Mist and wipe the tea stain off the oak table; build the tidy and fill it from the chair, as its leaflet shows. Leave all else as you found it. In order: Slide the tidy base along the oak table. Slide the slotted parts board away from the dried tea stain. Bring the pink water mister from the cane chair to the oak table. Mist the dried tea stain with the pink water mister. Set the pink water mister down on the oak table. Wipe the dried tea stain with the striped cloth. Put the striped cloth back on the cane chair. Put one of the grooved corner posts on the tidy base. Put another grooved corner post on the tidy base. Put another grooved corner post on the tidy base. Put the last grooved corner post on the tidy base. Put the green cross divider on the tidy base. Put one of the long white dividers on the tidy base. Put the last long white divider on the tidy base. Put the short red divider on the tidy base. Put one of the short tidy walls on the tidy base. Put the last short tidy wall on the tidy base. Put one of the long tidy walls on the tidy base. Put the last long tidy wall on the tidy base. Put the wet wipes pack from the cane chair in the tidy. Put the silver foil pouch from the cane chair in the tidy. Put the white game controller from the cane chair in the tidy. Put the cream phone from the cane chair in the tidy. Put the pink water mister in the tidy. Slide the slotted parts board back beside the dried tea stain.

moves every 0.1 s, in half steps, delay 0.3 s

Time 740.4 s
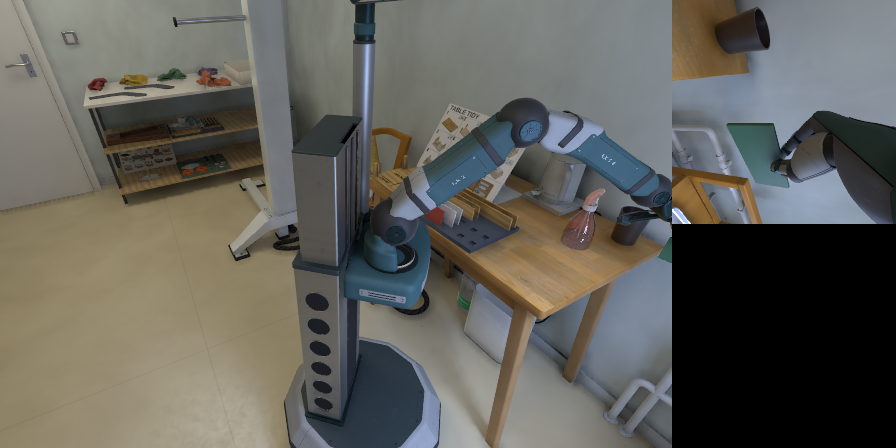C535 R720642422544576453580489559000t515541624i516556625m507544563e595565430

hold
hold
hold
hold
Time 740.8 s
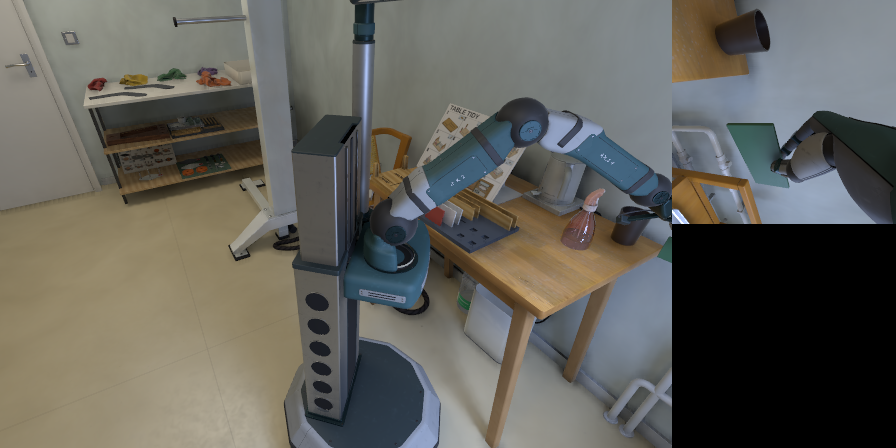C535 R720642423545576453580489559000t515541624i516556625m507544563e595565431

R474472522500496500500 B500500500
R449442545500492500500
R435424557500492500500
R435428555500492500500
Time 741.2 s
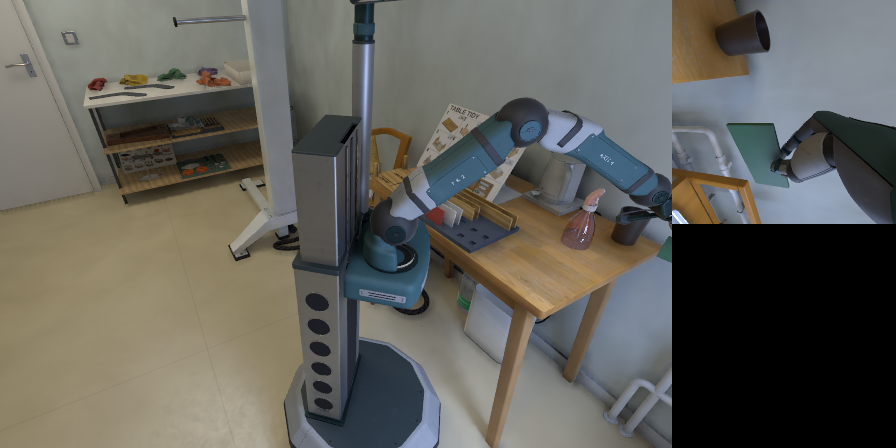C535 R719642424545576453580490559000t515541624i516556625m507544563e595565431

R437430555500490500500
R435428557500490502500
R437430561500490502500
R441436565500488502500
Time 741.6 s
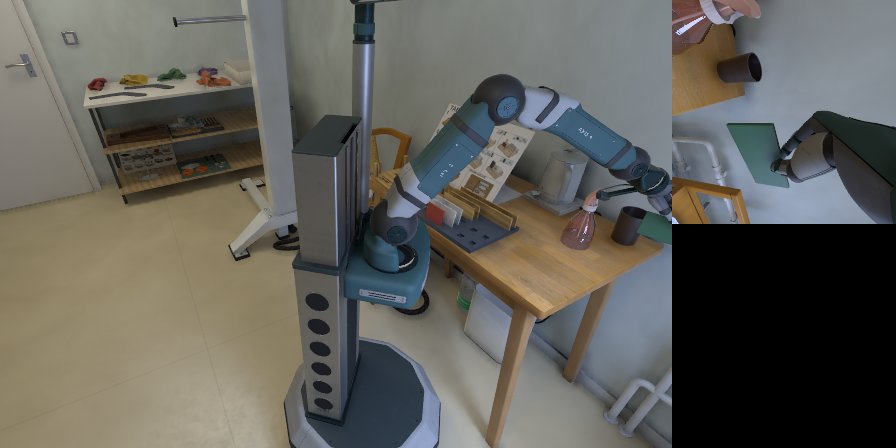C535 R707628435548576456576489564000t515541624i516556625m507544563e582555434

R443444575500486500500
R445454585500484500500
R451466593502482502500
R459478598502482502500
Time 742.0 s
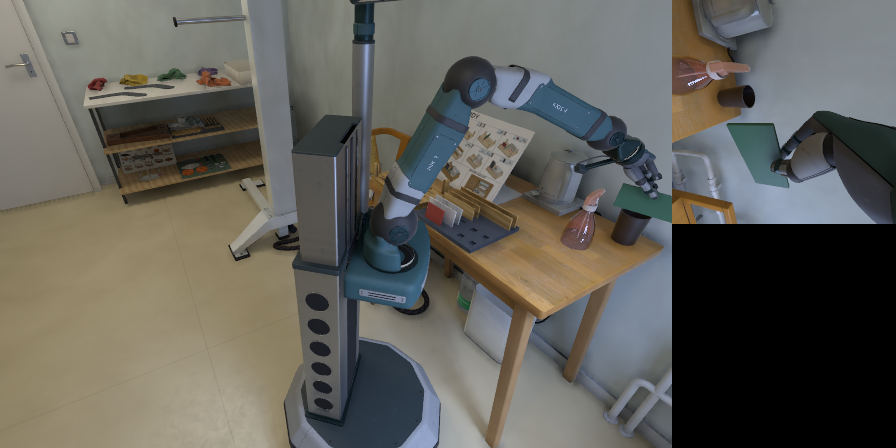C535 R694614448552576460570490570000t515541624i516556625m507544563e567547436

R465488604500480500500
R465496606500478500500
R465498608500480502500
R463498608502480502500
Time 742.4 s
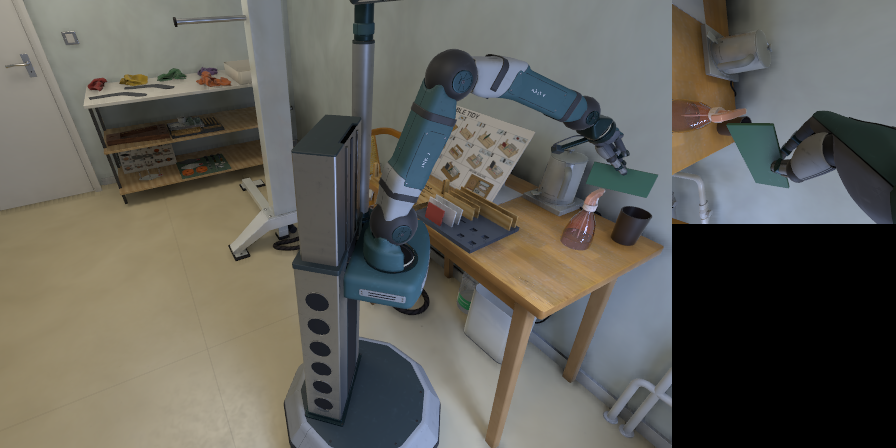C535 R684608467556576467561489579000t515541624i516556625m507544563e558544438

R459500606502480500500
R453500605502480500500
R449500603500478500500
R447500601500478500500
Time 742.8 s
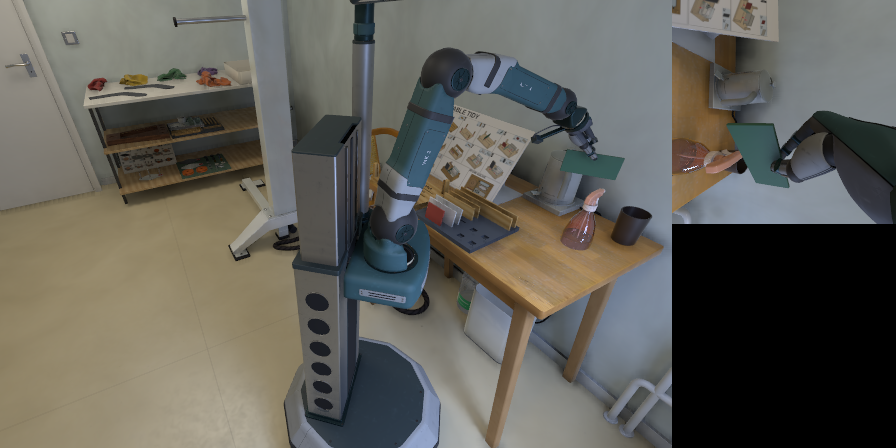C535 R677607488560576476549489587000t515541624i516556625m507544563e556544441

R443500599500480500500
R439500595502480500500
R435500593502480500500
R433500591500480502500
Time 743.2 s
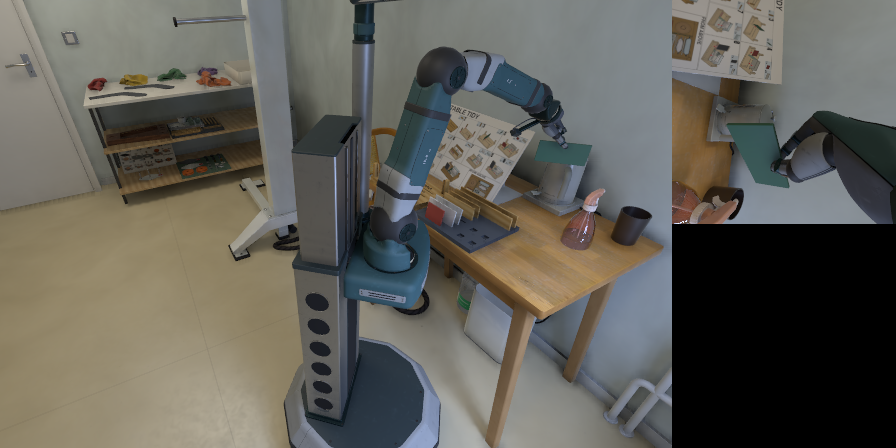C535 R666607511563576486533489594000t515541624i516556625m507544563e554544445

R429500589500480502500
R425500587500478500500
R421500583502478500500
R421500581502480500500
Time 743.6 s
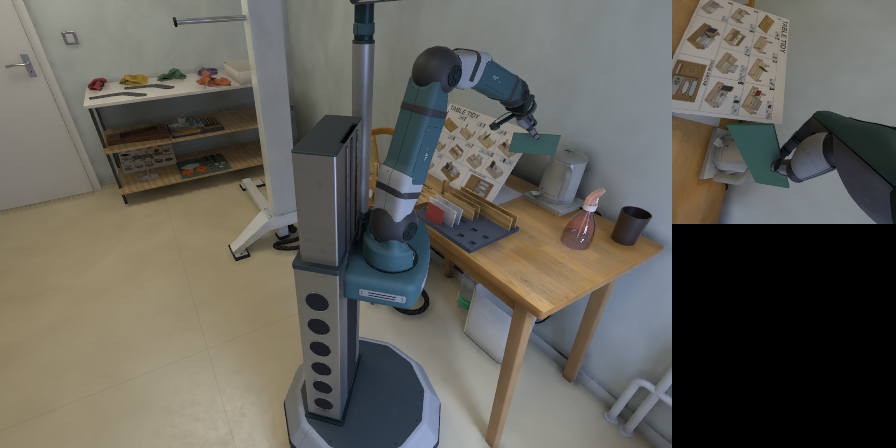C535 R653607530564576495519490598000t515541624i516556625m507544563e552544447

R419502577502480502500
R415504575500480502500
R413512573500478500500
R413520571500480500500
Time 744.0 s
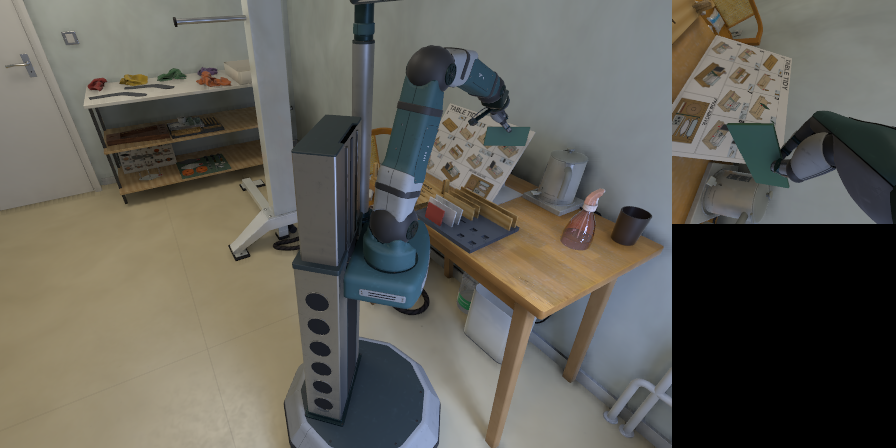C535 R637608546564576505505489599000t515541624i516556625m507544563e550544450

R415532565500480502500
R415538561502482500500
R415546555502482500500
R413552551500482500500
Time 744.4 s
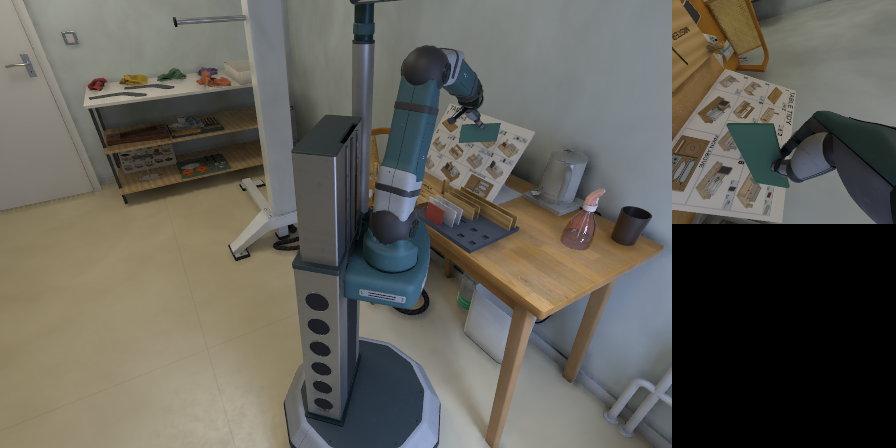C535 R622611559563576513492489599000t515541624i516556625m507544563e548544452

R413556547500482502500
R413556545500482502500
R412556541500482500500
R410556539502482500500
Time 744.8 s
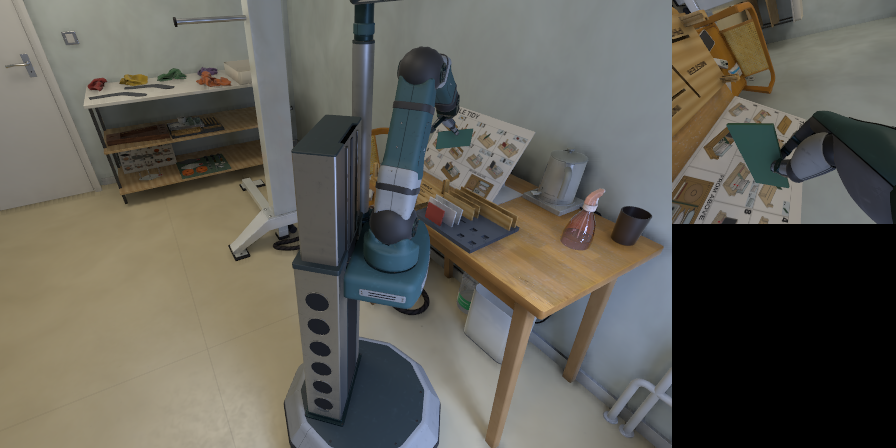C535 R605621570561576522479489597000t515541624i516556625m507544563e547545458

R408556535502482500500
R408556533500482502500
R408556533500482502500
R414552531500484502500
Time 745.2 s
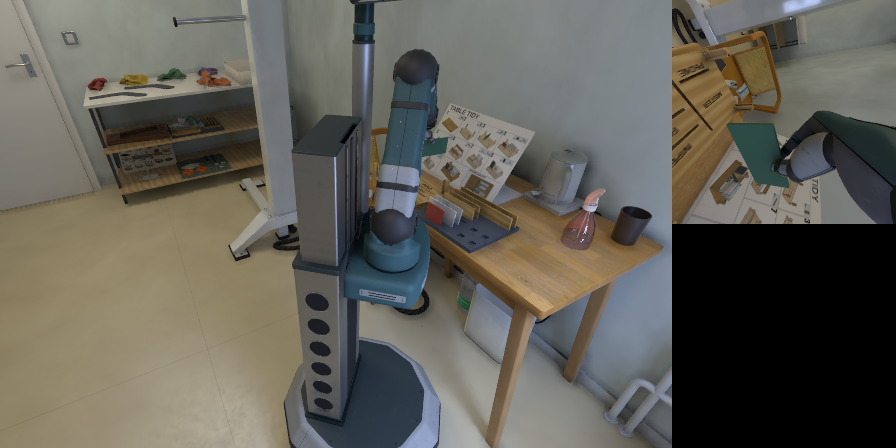C535 R587632579558576529467489594000t515541624i516556625m507544563e546548464

R442534519500490500500
hold
hold
R496498500
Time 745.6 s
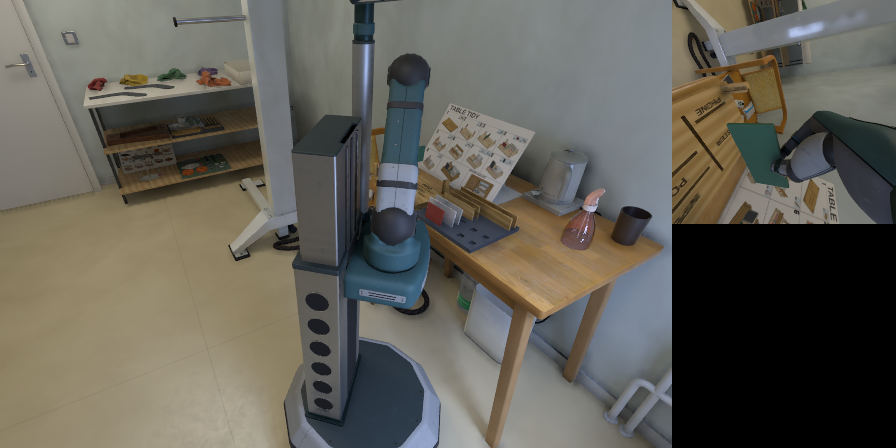C535 R569644586553577536456489589000t515541624i516556625m507544563e543551473

R498500500500500500500
hold
R500512498
R500536496502502502500
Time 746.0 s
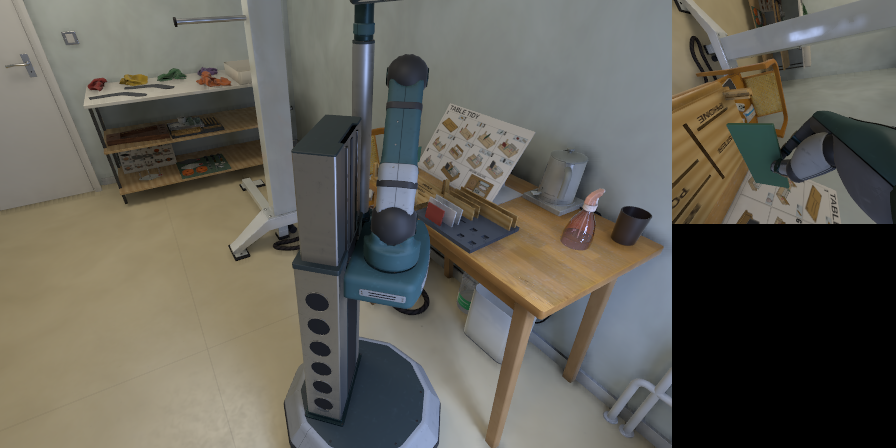C535 R568644586553577536456489589000t515541624i516556625m507544563e543551473

R502558496
R502566498
R500558498
R498544498
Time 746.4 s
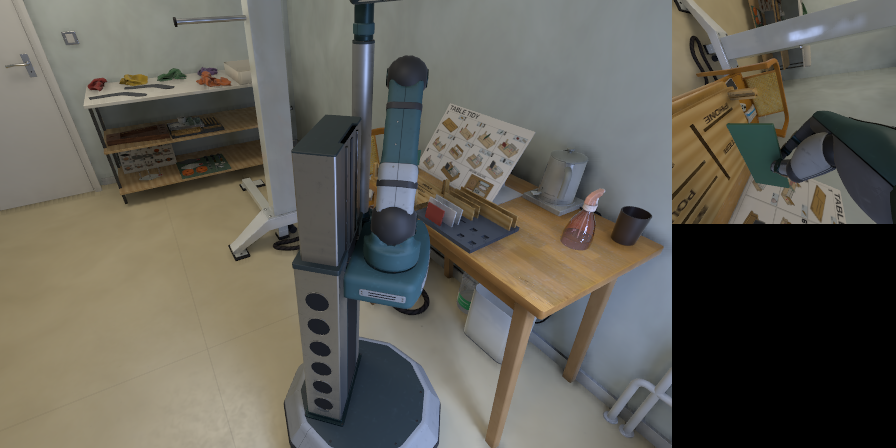C535 R568651585553577536457488589000t515541624i516556625m507544563e543553477

R500528500
R500512500
hold
hold
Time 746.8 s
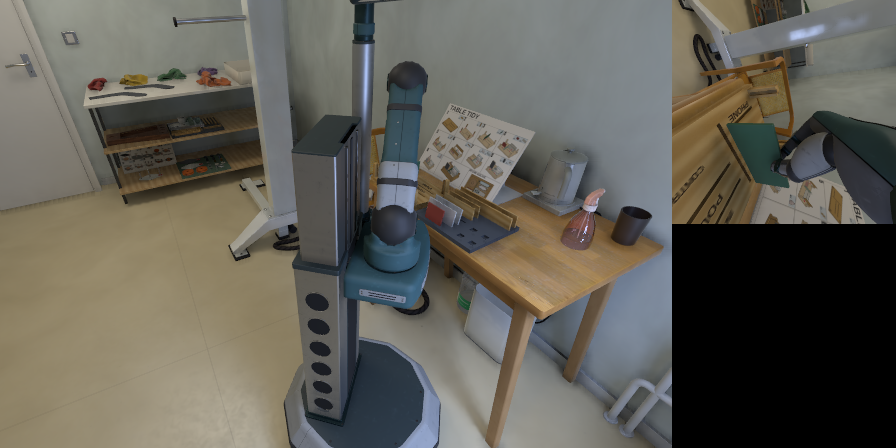C535 R568660585553577536457488589000t515541624i516556625m507544563e544557481

hold
R500502500
R502504500500502502500
R502508500
R500512500
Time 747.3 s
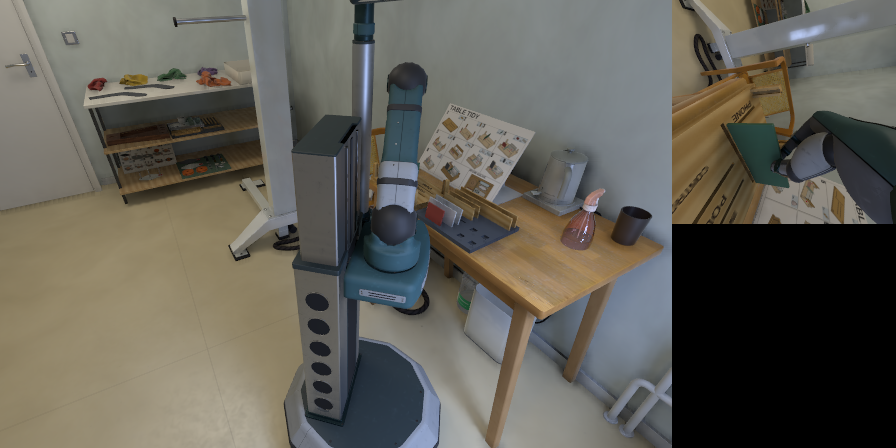C535 R568661585553577536457488589000t515541624i516556625m507544563e545557482

R498516500
R496516500
R496510500
Rt504509497m500501499
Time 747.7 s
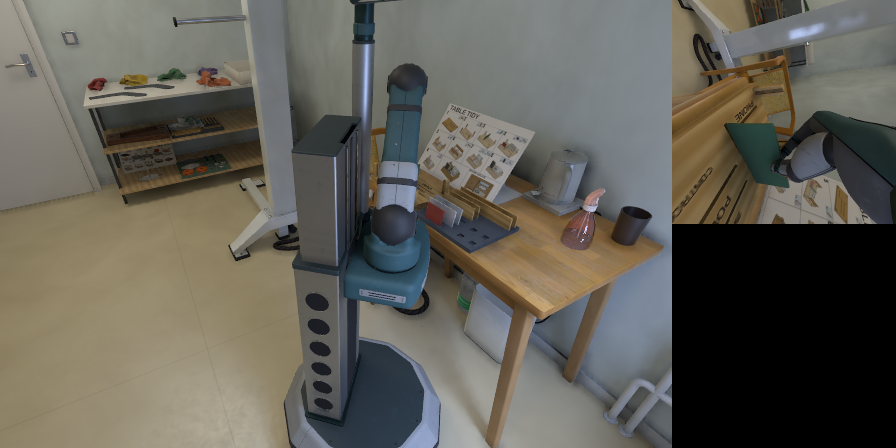C535 R568664585552577536457487590000t515541624i516556625m507544563e545559484

R498502498
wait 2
R500500500
R502500500
R502502500
R500506500
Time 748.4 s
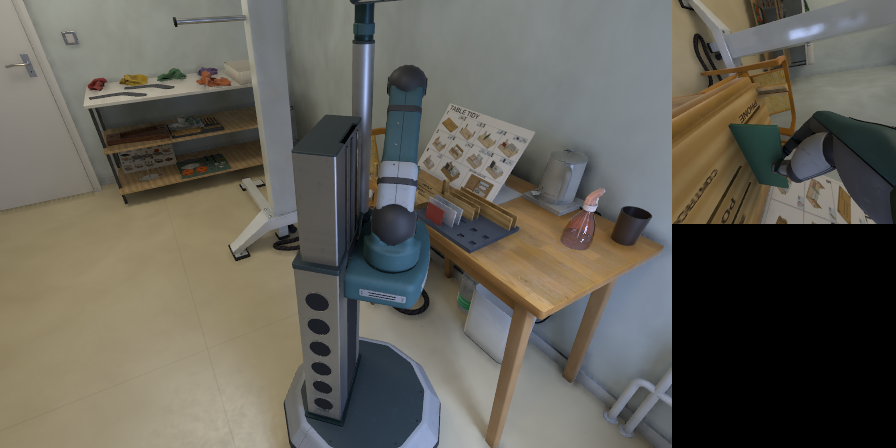C535 R568665586552577536457487590000t514541624i516556625m507545563e545559485

R496506498
R494504496500498500500
hold
R498500498
R498500500
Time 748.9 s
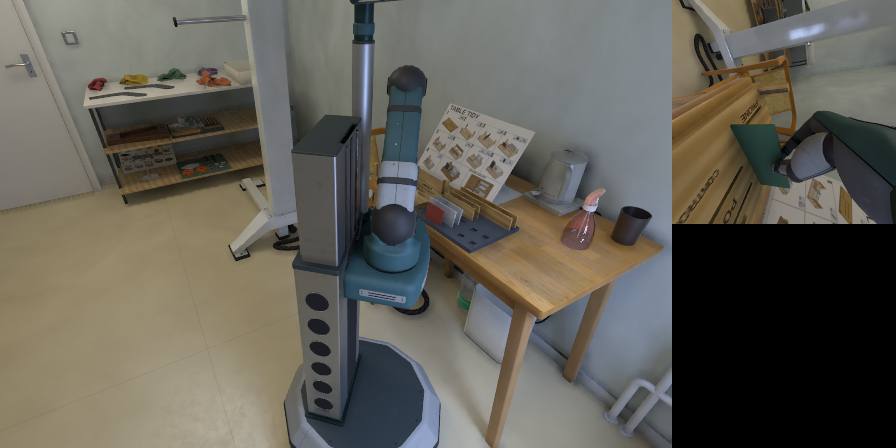C535 R568666585552577536457487590000t515540624i516556625m507545563e545560485

hold
Rt502507498i501493498
R500502498t501502499i500498499
R500504498t500499500i500501500
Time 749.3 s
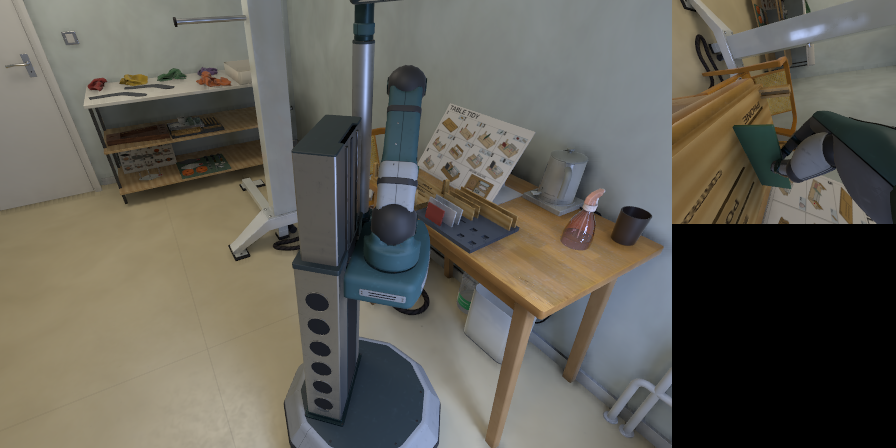C535 R568666585552577536457488589000t515540624i516556625m507545563e545560485

Rt500497500i499503500
Rt500496500i499504500
Ri500503500
Rt501496500i500501500m500499503
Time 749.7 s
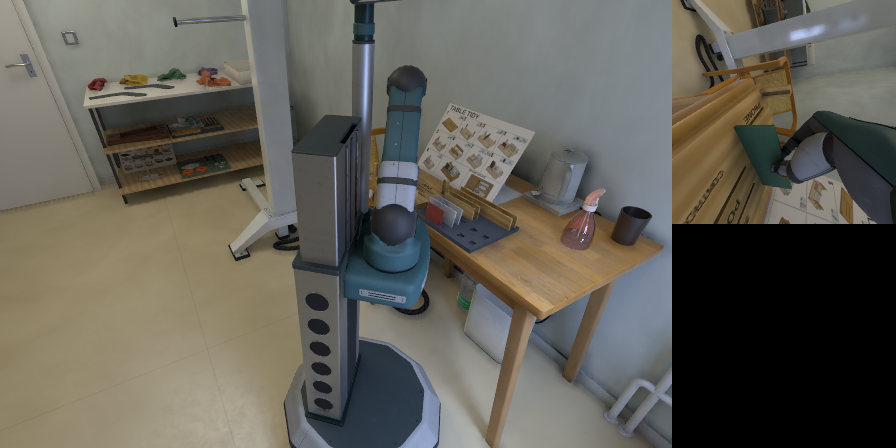C535 R568666585552577536457488589000t514539624i516557625m507545563e545560485

hold
Rm500499508
Rt500499500i500501500m500500504
Rt500499500m500500503
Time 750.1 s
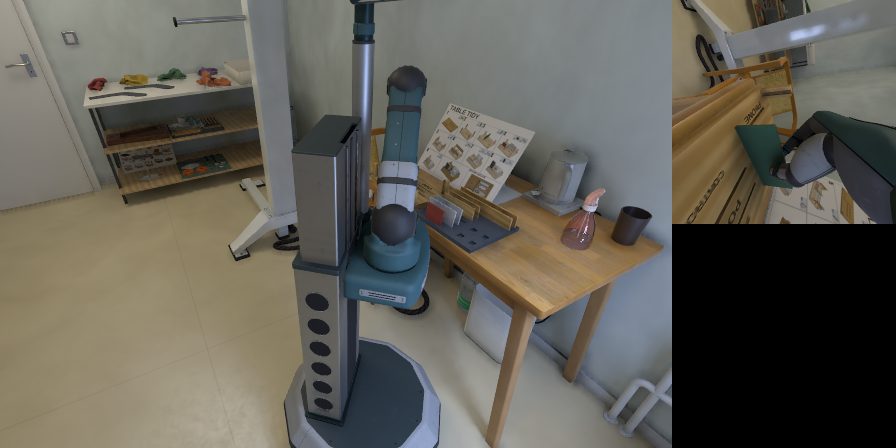C535 R568666585552577536457488589002t515535624i516560625m507545564e545560485

R500490500m500500502
R500472500
R500450500m500500502
R500432500m499500502
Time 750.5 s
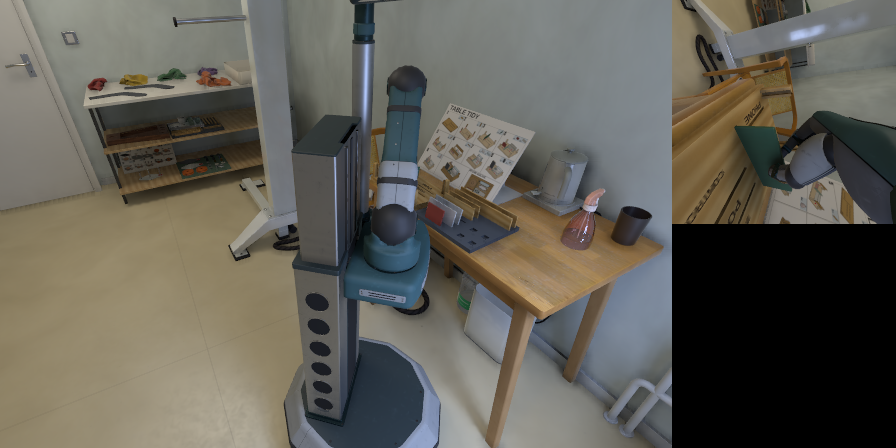C535 R568666585552577536457488589004t515533624i516561625m507544570e545559485

R500440500m499500502
R500468498m500500502
Rm500500502
hold
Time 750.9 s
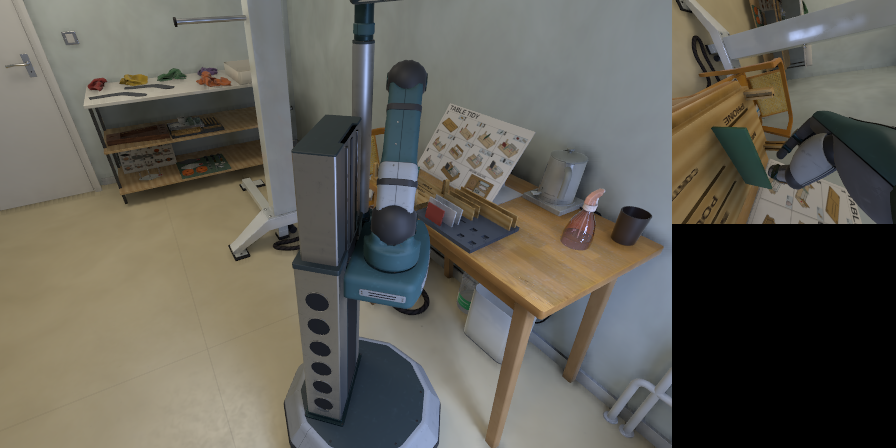C535 R568655585552577536457487589004t515533624i516561625m506544572e544556480

hold
Rt500499501i500502501m500500501
Rt499489503i500513503m500501510
Rt499474502i500527502m498514534
Rt500462499i503534500m499536547
Rt501465496i507530497m500557538
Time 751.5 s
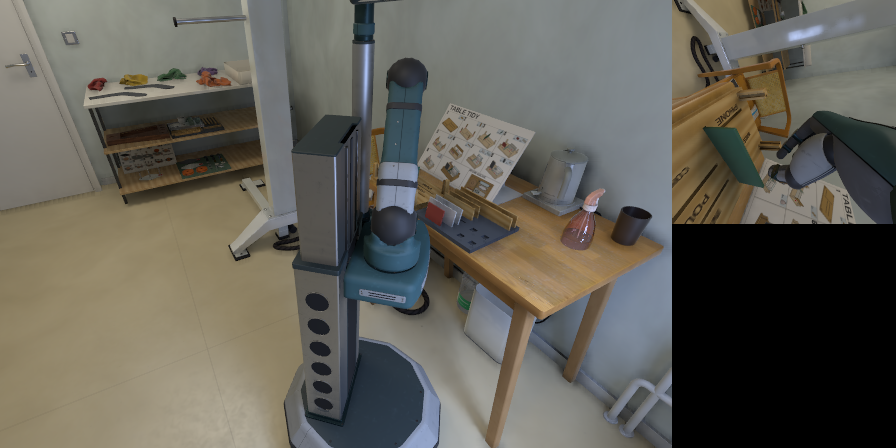C535 R568653585552577536457488589006t515532625i516563626m506544575e543554478

Rt501478496i506519496m502544517
Ri505509498m502527502
Rm501512499
hold
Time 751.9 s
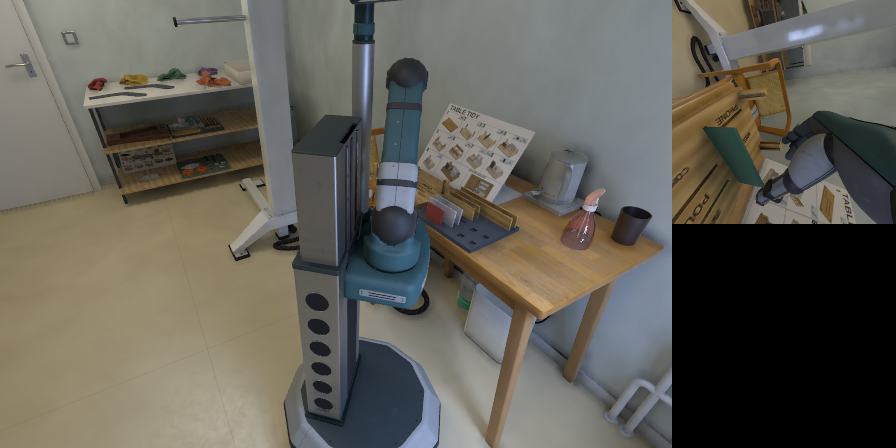C535 R568653585552577536457488589085t515493625i520600626m505587626e543554478

Rt500501500i501499500m500499500
R516498480500512512500t500511501i500485501m500487500
R539498446498530530500t500516501i500485501
R555498421498544542500t500514501i500487500m500488500
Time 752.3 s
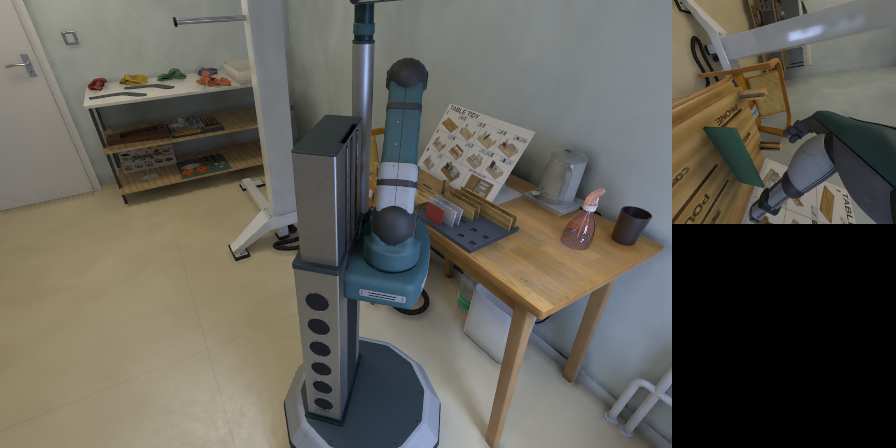C535 R568653585552577536457488589096t515488623i524606624m506605625e543554478

R559500415501548544500t500512500i500488500m500488500
R559502415500550542500t500513500i500488500m500488500
R559502415500550542500t500513500i500488500m500488500
R555500413502552542500t500511500i500488500m500488500
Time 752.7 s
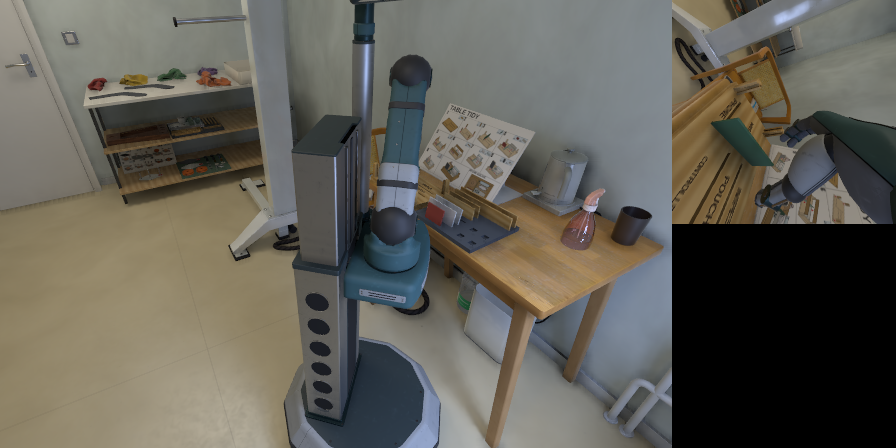C535 R575653573541588525482481596071t515504624i524589625m506590625e546550470

R551500413502552540500t500510500i500488500m500488500
R547502411504554540500t500509500i500488500m500488500
R543504409504554538500t500510500i500489500m500488500
R539504410506554536500t500510500i500495500m500495500
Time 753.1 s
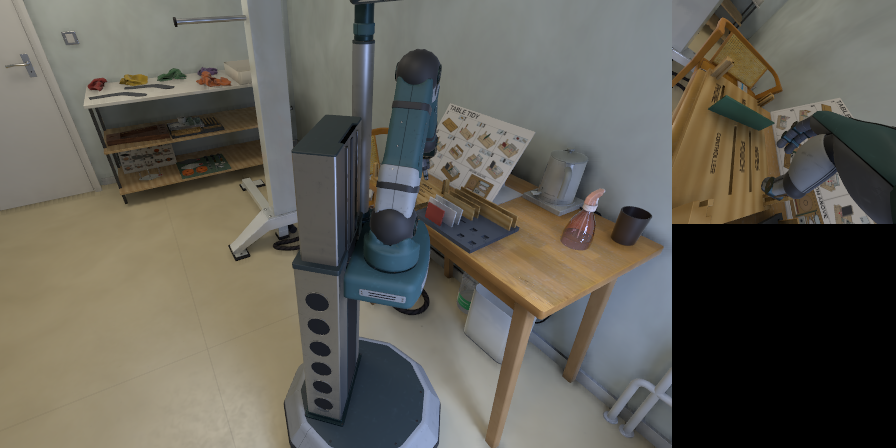C535 R584654558522596516518480596045t515517625i524575625m506577625e547547462

R537504410506554536500t500504500i500496500m500495500
R535504410506556534500t500504500
R533504412508556534500t500502499m500498499
R523502432506544524500t500507498i500497499m500497499
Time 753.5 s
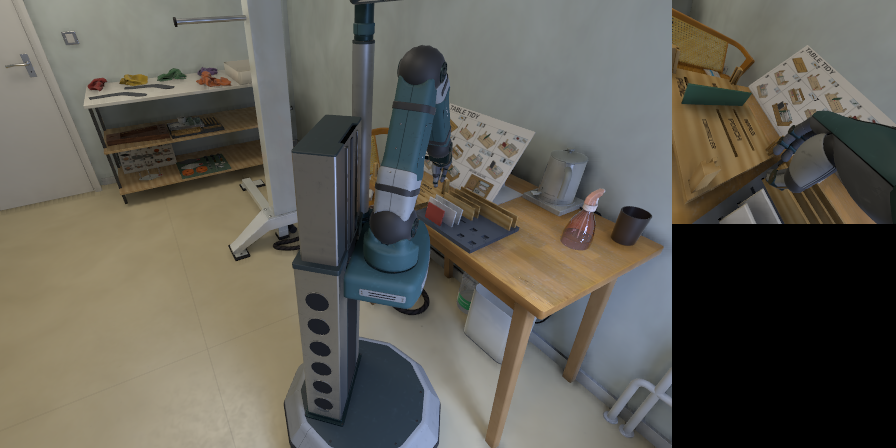C535 R591655540501599516558486581020t515528625i524562626m506563625e547544453

R514502466t500502500i500500499m500499500
Ri500501500m500500501
R506500498498500500500
hold
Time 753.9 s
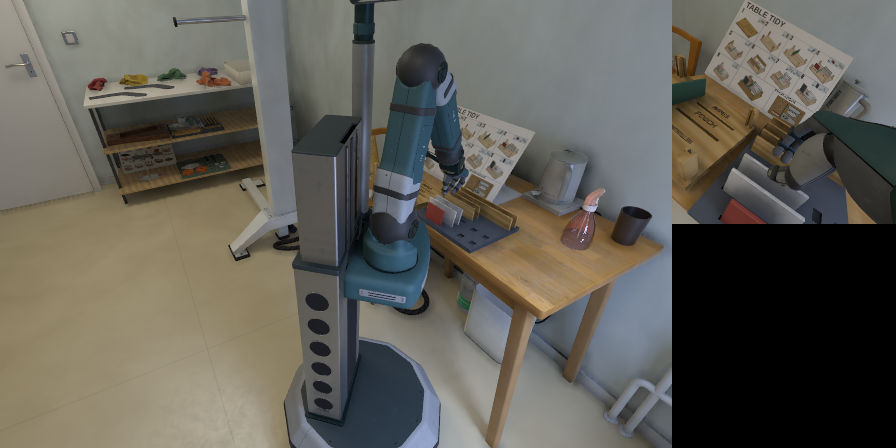C535 R596655524486596525585499553013t515533624i524560625m506560625e544542445

hold
R500516498
R500540496
R500550498
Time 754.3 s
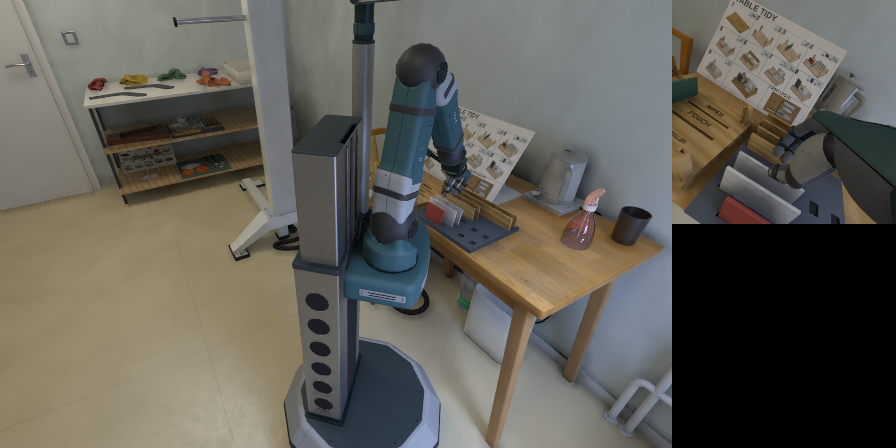C535 R597655522485596524586500552013t515533624i524561625m506560626e544542444

R500542500
R500534500
R500532498
R500524498
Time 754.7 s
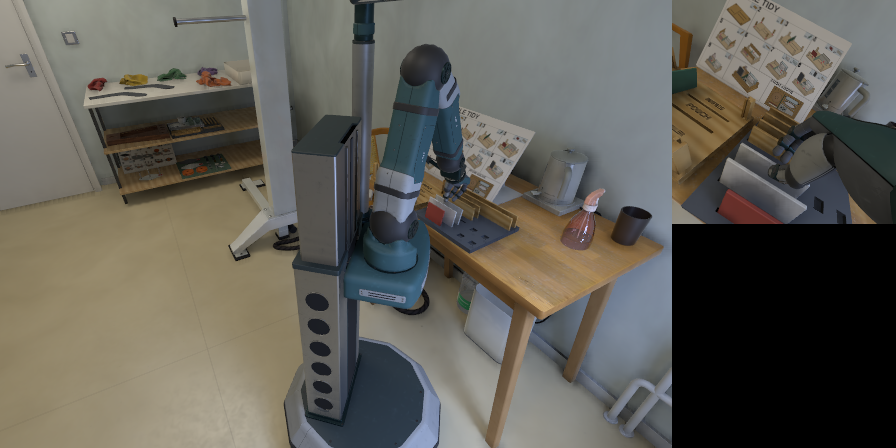C535 R597663522485596524586500552013t515533624i524561625m506560626e549544450

hold
R500502500
hold
hold
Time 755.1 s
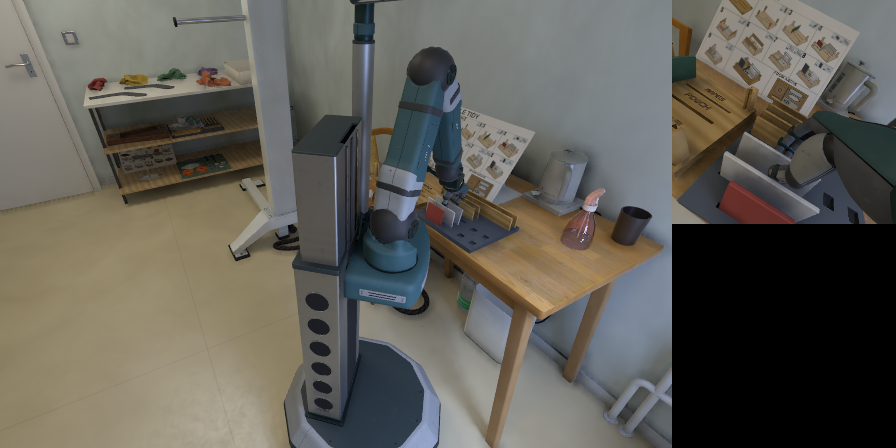C535 R597669522485596524586500552013t515533624i524561625m506560626e552545454

hold
Rt500505500i500495500m500494500
hold
Rt500505500i500495500m500494500
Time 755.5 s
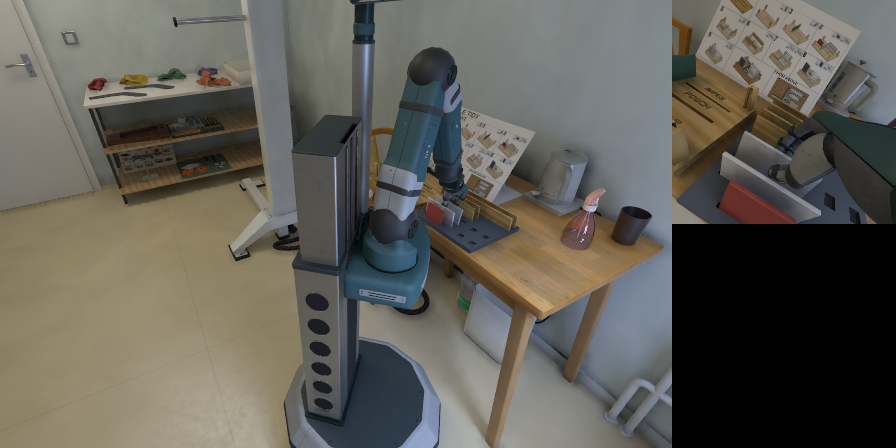C535 R597669522485596524586500552013t515533624i524561625m506560626e552545454

Rt500505500i500494500m500494500
Rt499500500m500499500
Rt500503499i500499499m500498499
Rt500508497i499498498m500497497
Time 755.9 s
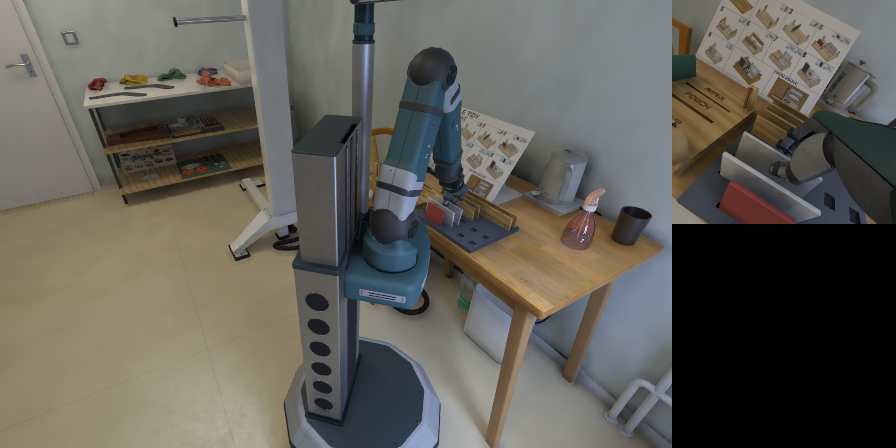C535 R597669522485596524586500552003t515537625i524556626m506555626e552545454

Rt501512496i499497498m500495497
Rt501512496
R500496500i499495498m499494497
R500486500
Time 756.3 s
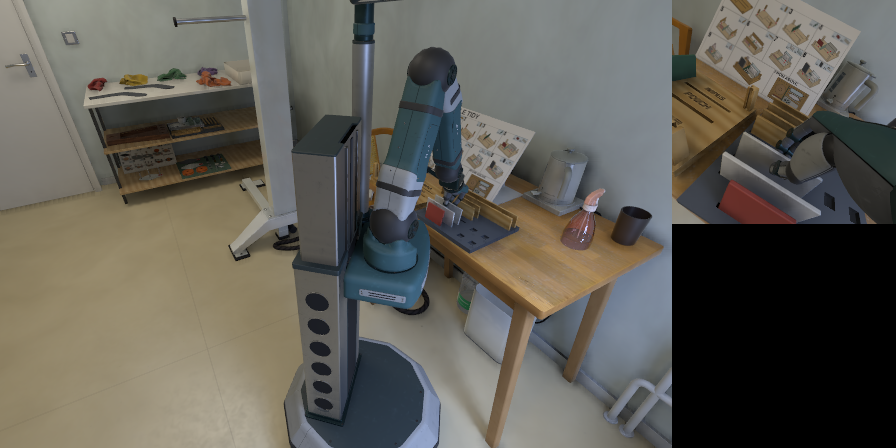C535 R597669522485596524586500552001t515538624i524555625m507554625e552545454

R500470498
R500440498
R500414500
R500400500
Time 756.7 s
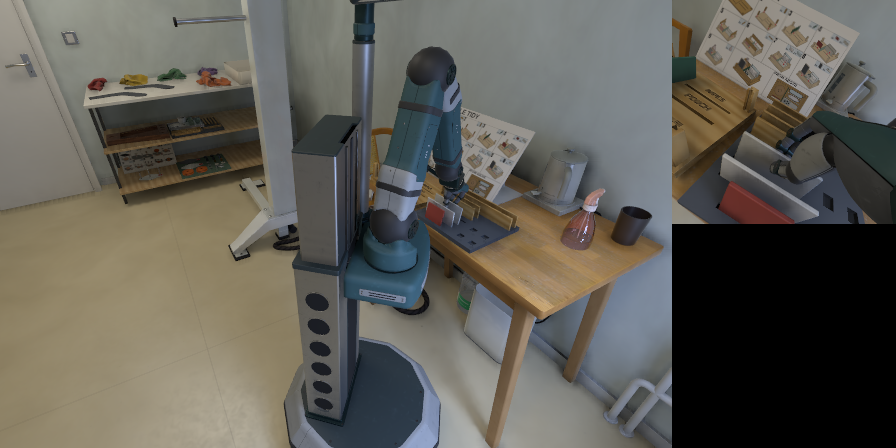C535 R597667522485596524586500552001t515538624i524554625m507554625e551545453

R500408500
R500444500
hold
hold
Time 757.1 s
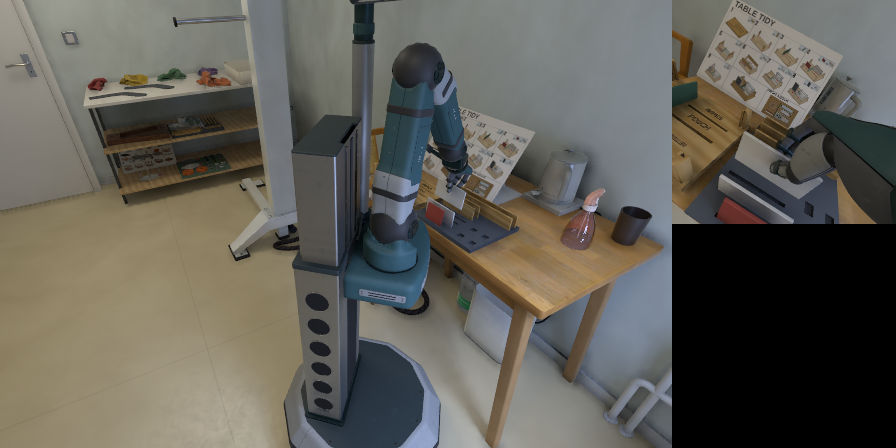C535 R597649522486596524586500552001t515538624i524554625m506554625e542541442

hold
hold
hold
R500500502
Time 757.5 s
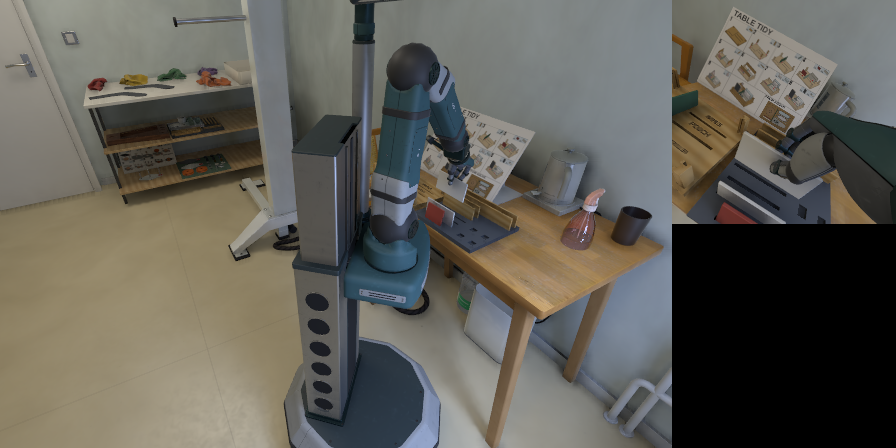C535 R597645522485596524586500552001t515538624i524554625m506554625e539541437

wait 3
B496500500
B487500500
B473500500
B460500500
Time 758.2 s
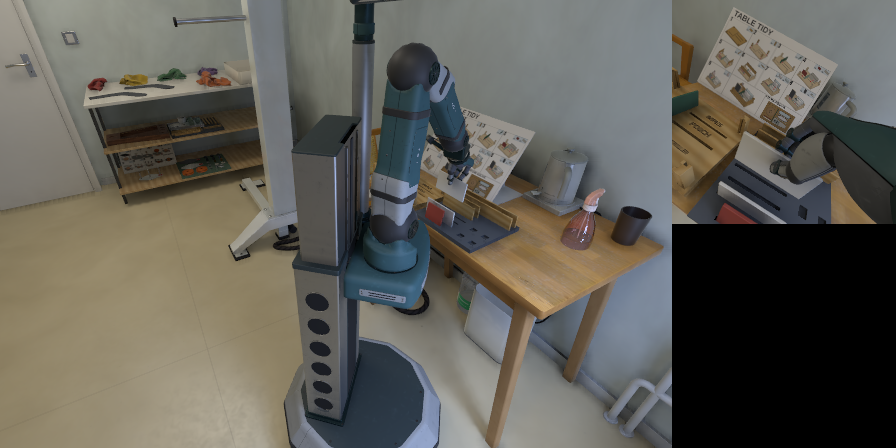C535 R597645522485596524586500552001t515538624i524554625m506554625e539541437

B449500500
B442500500
B437500500
B435500500
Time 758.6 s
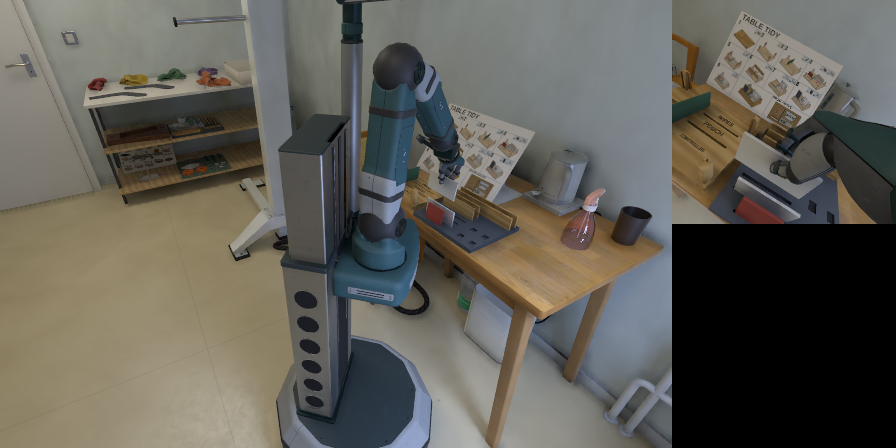C535 R585645526485596524586500552001t515538624i524554625m506554625e524541442

B436500500
B441500500
B449500500
B459500500
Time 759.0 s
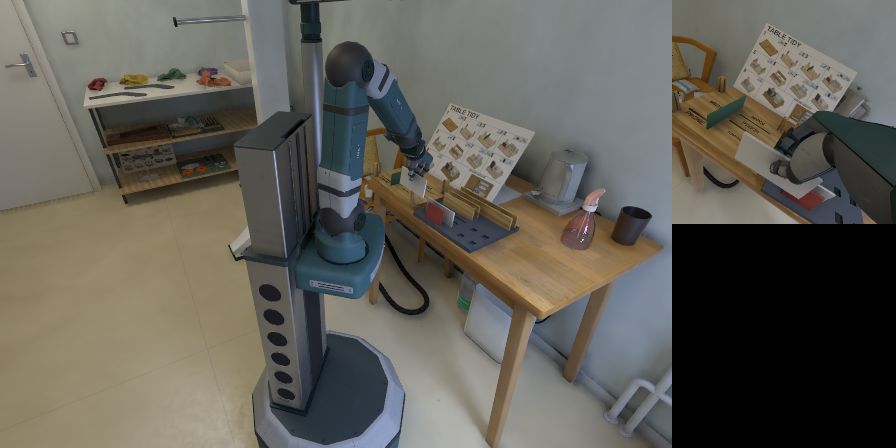C535 R563645532485596524586500552001t515538624i524554625m506554625e505541447

B470500500
B484500500
hold
hold
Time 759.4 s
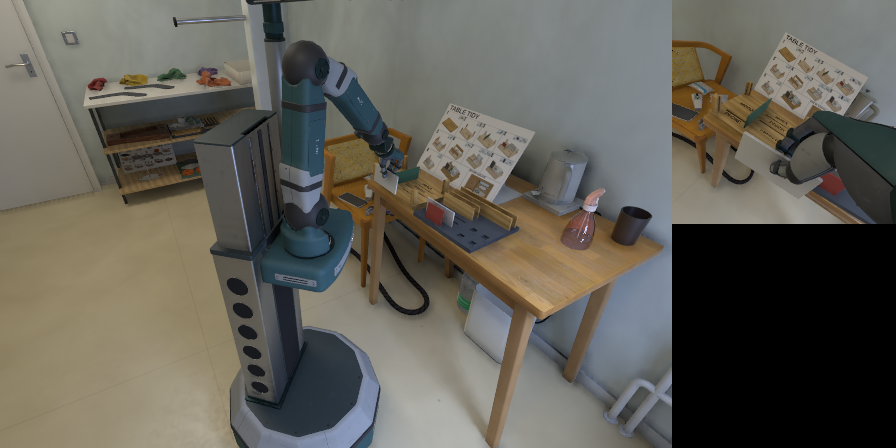C535 R542645537486596524586500551001t515538624i524554625m506554625e484541453

hold
hold
hold
R506500504
